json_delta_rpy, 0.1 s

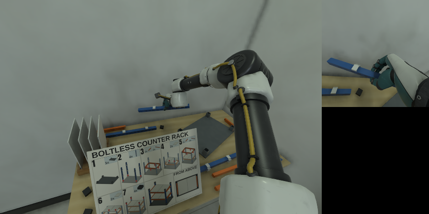R 585 -570 192, 38 -5 -93, 66 -68 30, 15, tips 14 31 124, 24 60 125, 6 61 125, -10 40 64, -20 36 58. Base. Head -42 28. Camera 118 -67 631, 59 -59 -54, -67 -74 8

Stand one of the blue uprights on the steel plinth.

{"arm": {"position": {"x": -5.0, "y": -3.5, "z": 0.1}, "rotation": {"roll": -0.6, "pitch": 0.9, "yaw": -1.8}, "grip": 0.00}}
